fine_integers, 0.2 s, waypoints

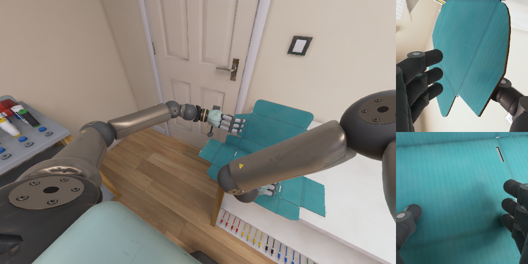R 526 -31 826, 71 -22 -67, -17 -98 14, 96, tips 0 -58 144, 23 55 147, 0 55 147, -23 56 146. L 652 129 972, 34 -93 -13, 86 37 -35, 46, tips 0 33 145, 23 -31 147, 0 -31 147, -23 -31 147. Base. Head 29 43. Camera 124 44 1391, 63 36 -69, 49 -87 0
52641,-3077,82621,26964,-1539,11720,9599,0,-5845,14406,2303,5540,14681,0,5523,14666,-2303,5630,14646,65246,12859,97166,7708,16825,-11449,4567,0,3270,14471,2303,-3067,14689,0,-3068,14689,-2303,-3069,14689,0,0,0,5142,7576

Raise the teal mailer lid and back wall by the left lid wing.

52421,-3240,81703,27009,-1401,11225,9345,0,-5551,14533,2303,5479,14665,0,5464,14648,-2303,5409,14626,72438,12328,95166,3181,18608,-12935,5299,0,3754,14449,2303,-3526,14688,0,-3527,14687,-2303,-3528,14687,6,-27,-3,5143,7576
